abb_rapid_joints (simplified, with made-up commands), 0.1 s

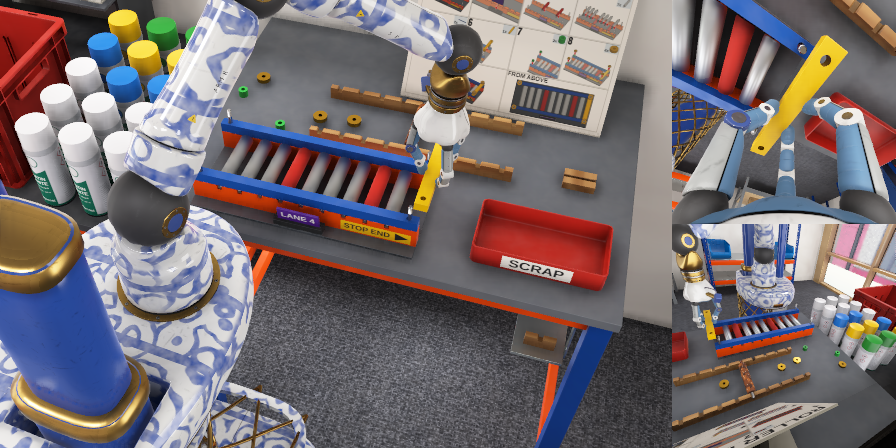R joints 16 38 -37 93 28 61 24, 427 -315 127, -1 7 -100, 6 -100 -7, 32, tips 0 -14 150, 22 19 148, -22 19 147. Torso joints 539. Base. Camera -529 -518 1077, 61 25 -75, 36 -93 -1
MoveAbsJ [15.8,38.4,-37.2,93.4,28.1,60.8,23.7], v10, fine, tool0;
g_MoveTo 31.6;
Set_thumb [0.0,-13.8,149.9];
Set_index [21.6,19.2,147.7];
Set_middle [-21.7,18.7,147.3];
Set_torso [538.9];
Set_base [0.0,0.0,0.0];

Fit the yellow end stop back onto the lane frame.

MoveAbsJ [15.1,37.8,-37.5,94.3,27.8,60.4,24.1], v40, fine, tool0;
g_MoveTo 16.9;
Set_thumb [0.0,27.5,118.9];
Set_index [8.2,-10.9,135.3];
Set_middle [-6.8,-13.1,132.9];
